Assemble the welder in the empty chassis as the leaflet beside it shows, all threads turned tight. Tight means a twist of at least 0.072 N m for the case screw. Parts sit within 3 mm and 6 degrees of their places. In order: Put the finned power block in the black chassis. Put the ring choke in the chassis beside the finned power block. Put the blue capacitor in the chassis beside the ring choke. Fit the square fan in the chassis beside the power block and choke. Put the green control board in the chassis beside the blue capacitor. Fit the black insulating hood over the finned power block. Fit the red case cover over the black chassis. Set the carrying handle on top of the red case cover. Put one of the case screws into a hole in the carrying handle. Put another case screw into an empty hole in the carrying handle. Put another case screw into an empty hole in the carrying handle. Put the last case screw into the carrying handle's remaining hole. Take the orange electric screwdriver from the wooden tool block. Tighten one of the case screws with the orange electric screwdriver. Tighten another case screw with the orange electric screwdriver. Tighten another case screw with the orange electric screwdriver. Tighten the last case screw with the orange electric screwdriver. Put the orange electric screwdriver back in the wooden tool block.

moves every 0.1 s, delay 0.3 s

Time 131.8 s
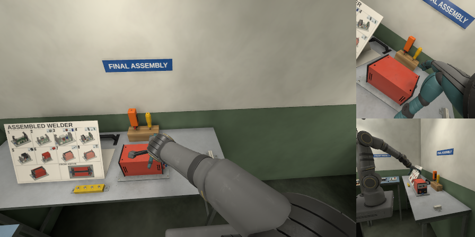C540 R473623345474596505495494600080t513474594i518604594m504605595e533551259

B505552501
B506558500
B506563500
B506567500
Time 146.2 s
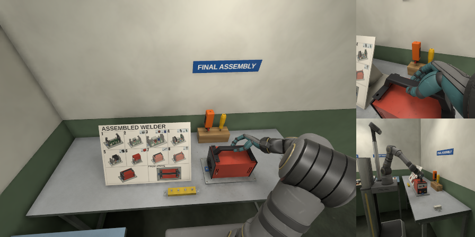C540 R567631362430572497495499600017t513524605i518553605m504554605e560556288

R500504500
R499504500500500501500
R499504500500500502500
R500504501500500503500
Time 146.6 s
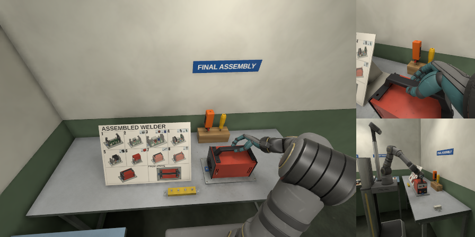C540 R567632363432573496493499600017t513524605i518553605m504554605e561556289

R501503501
hold
hold
hold
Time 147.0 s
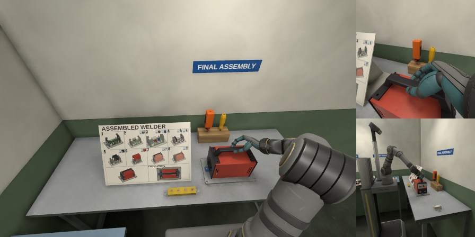C540 R567634363430572496493499600017t513524605i518553605m504554605e562557290

Rt500508498i500495498m500497499
Rt499500500i500499500m500499500
Rt500499500i500501500m500501500
Rt500499500i500502500m500502500
Rt500498500i500502500m500503500
Rt500498500i500503500m500503500
Rt500495500i500505500m500505500
Rt499496500
Ri500503500
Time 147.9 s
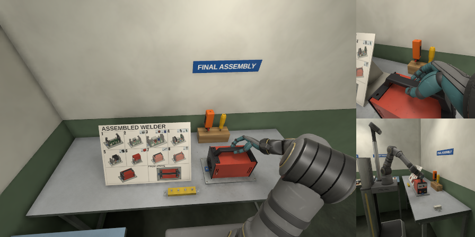C540 R567634362430571496493499600021t514521605i518556605m504556605e562557290

Rt499499500
hold
hold
hold
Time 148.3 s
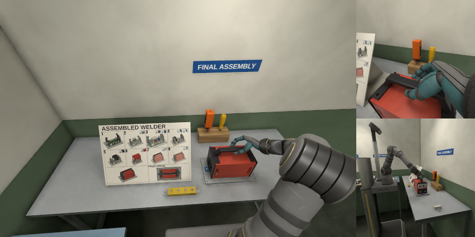C540 R567634363430571496493499600031t513517605i518561605m504561605e562557290

hold
R502495500
R504489500t500501500i500499500m500499500
R507483501
R508480501
R508481501
R507484501
R505490501
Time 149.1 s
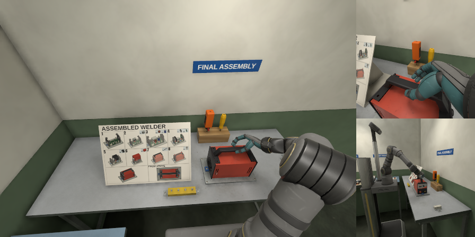C540 R568631362430571496493499600030t513518605i518560605m504560605e562557290

hold
hold
hold
hold
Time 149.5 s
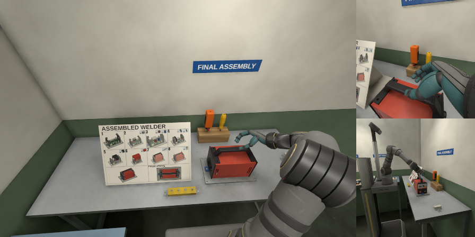C540 R571625363430571496493499600029t513518605i518560605m504560605e561556289

hold
hold
R500500501
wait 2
Ri500502500
Rt500494501i499509502m500492495
Rt500484501i497517501m500483482
Rt500477499i496524498m501478467
Rt500481498i496518497m502486464
Rt500485497m501494476
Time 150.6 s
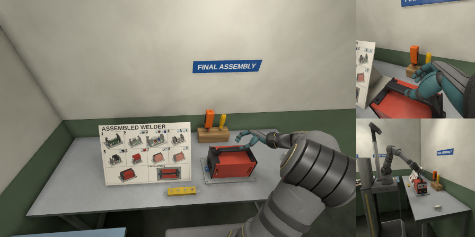C540 R571625363430571496493499600031t513517605i518563606m504558604e561556289

Ri499505499m500499492
Rm500500497
Ri500502500
hold
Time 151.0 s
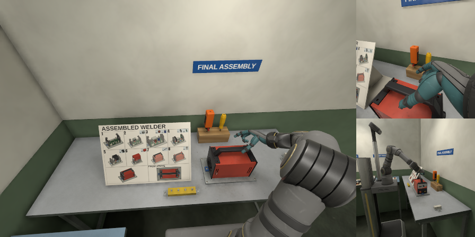C540 R571625363430571496493499600054t512494604i513586604m505537566e561556289

R497499504t500511501i500495501
R493498511t500517501i500490501
R485495521500502498500t500516501i500488501
R477491530500504495500t500514500i500491499
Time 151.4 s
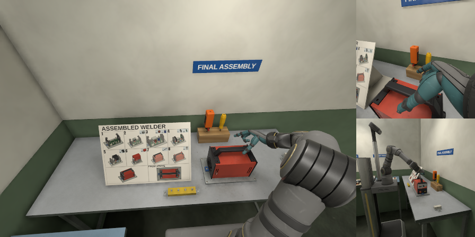C540 R571625363430571496493499600059t512490603i513588604m505537563e561556289

R469487537500506491500t500513500i500491499
R463484540500509487500t500513500i500489500
R459482538500511484500t500511500i499487500
R455481534499513482500t500508500i500488500
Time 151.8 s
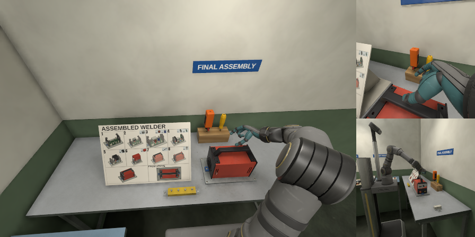C540 R565623370433574497496499600033t512509604i513574605m505537563e559556289

R453482526499513482500t500499500i500498500
R453485517498512484500t501505499i501493499m500500499
R456489504498511485500t500502500i500496500m500500499
R459495490498510486500t500503499i500495499
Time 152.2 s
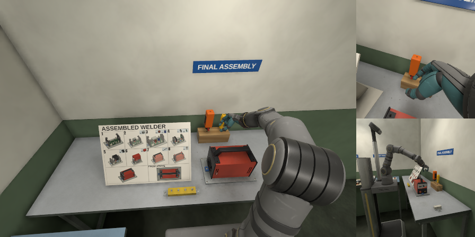C540 R551617384448585504509501600014t513521604i513560605m505537563e550553287

R462502477497511485500t500499500i499500500m500500501
R465510466496511484500t500502500i500497500m500500501
R470517459495512483500t501507498i501492498m500500498
R475522455494513483500t500500501i500499500m500501500
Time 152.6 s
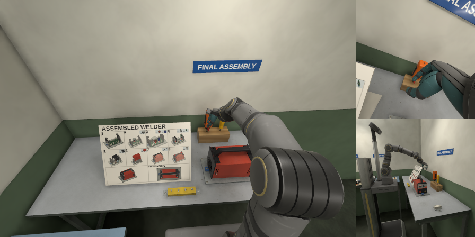C540 R536615384466594508522500598010t513523604i513556605m505537562e542550281

R480526455493514483500m500500501
R484529456493514483500i499504501
R486531457492514483500
R488533458491513483500
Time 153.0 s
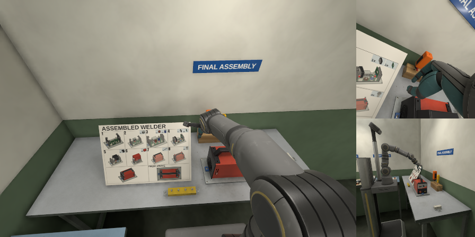C540 R526621369486599505536501593006t513526604i513552604m505537561e538548270

R488536460490513484500
R490539462490513484500
R490542463490513486500
R491546464490512487500
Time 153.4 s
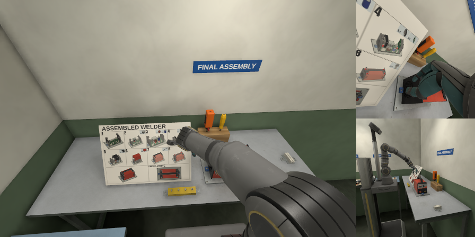C540 R521632354507600496551500586010t513523605i513555605m505537563e536548268

R493548467491510490500
R495547473494506494500
R497541481497503497500
R498533489
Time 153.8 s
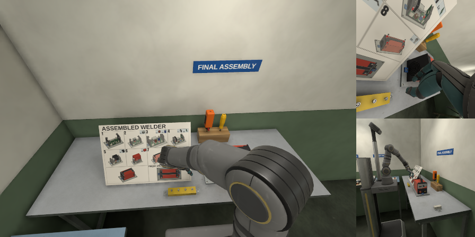C540 R518647340522596482563500578010t513523605i513555605m505537563e533550280

R499522495
R500512499
hold
hold
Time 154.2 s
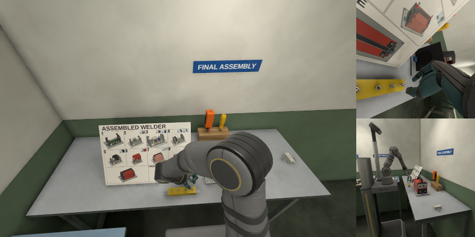C540 R517661333526594477566500575010t513523605i513555605m505537563e528554292

hold
hold
R501499500
hold
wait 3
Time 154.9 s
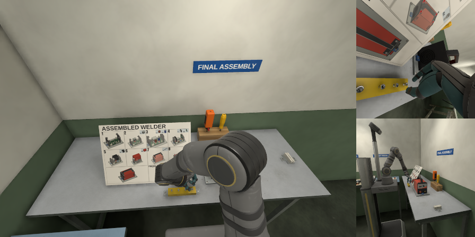C540 R517663333526594477566500575010t513523605i513555605m505537563e528556294

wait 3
R503504501
R504508501
R504510501
R503510501
R502510500
R501508500
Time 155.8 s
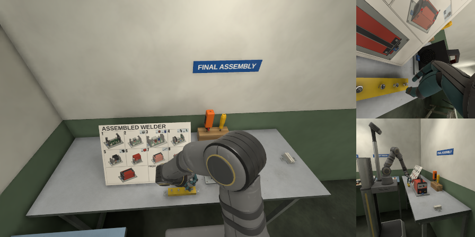C540 R518664333526594477566500575010t513523605i513555605m505537563e527556295

R501505500
R501502501
hold
hold
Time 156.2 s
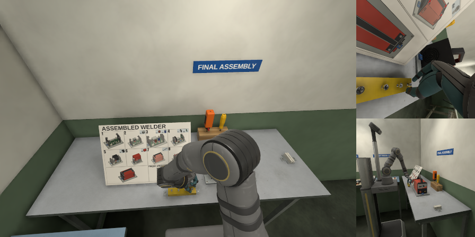C540 R518668333526594477566500575010t513523605i513555605m505537563e526558297

Rt500505500i500499501
Rt500507500i500496501
Ri501495500
Rt500503499i500497499
Rt500503499i500497499m500500499
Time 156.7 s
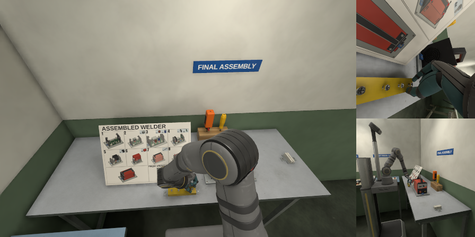C540 R518669333526594477566500575008t513525605i513555606m505537563e526558298

Rt500501500i500498500
Rt500501500i500499500
Rm500500499
Rt500502500i500499500
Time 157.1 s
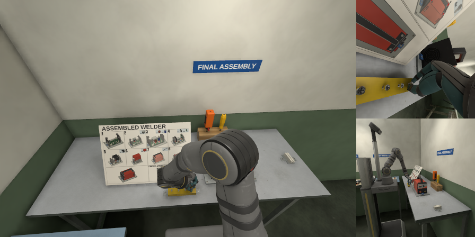C540 R518669333526594477566500575001t513530604i513550605m505537562e526558298

hold
hold
Ri500498499
hold
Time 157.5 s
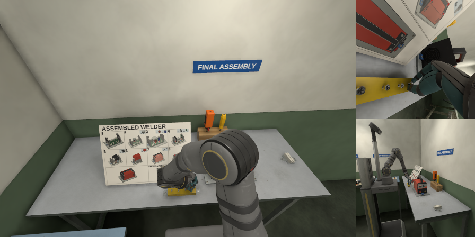C540 R518669333526594477566500575000t513530605i513550605m505537561e526558298

R501497500
R501494500t500502499i500499500
R501492500
R500491501
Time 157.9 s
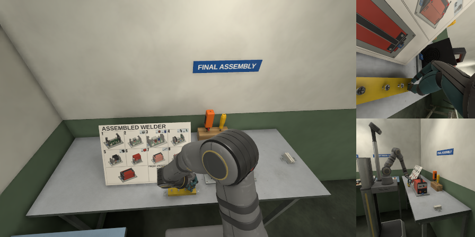C540 R518669333526594477566500575000t513530605i513549605m505537561e526558298

R501487501
R502479502
R508468504500501500500
R514458507500502500500
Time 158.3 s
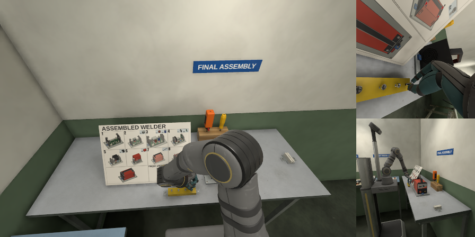C540 R518666333526594477566500575000t513531604i513550606m505537561e527557296

R523451512500504500500
R531449517499505499500
R537451523499506499500
R540454527500506499500
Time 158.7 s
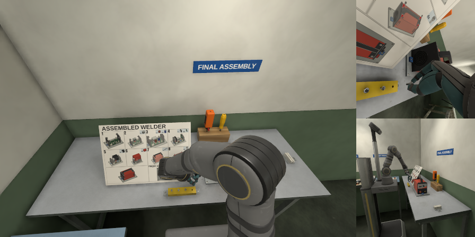C540 R521654335525594477567500574000t513531604i513550606m505537561e530552288

R543458530500506500500
R545461532500506500500
R548467534500507500500
R549472535500507499500
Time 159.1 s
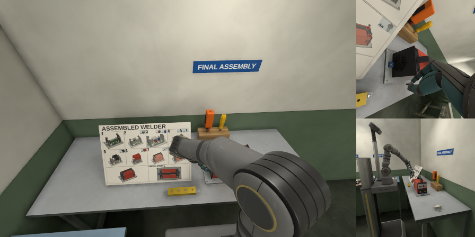C540 R534637343524594475572500569000t513531604i513550606m505537561e535549277

R552479537500506499500
R554485537501506499500
R556494536501506499500t500501500
R557502534501506499500
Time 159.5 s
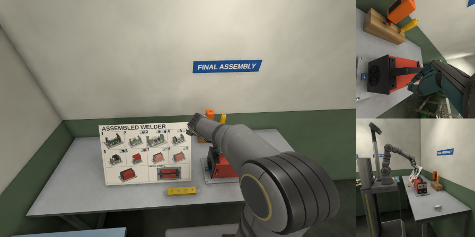C540 R548627353521594473577501564000t513531604i513550606m505537561e537549278

R556513529500504500500
R554521524500503500500
R546525517
R537526512
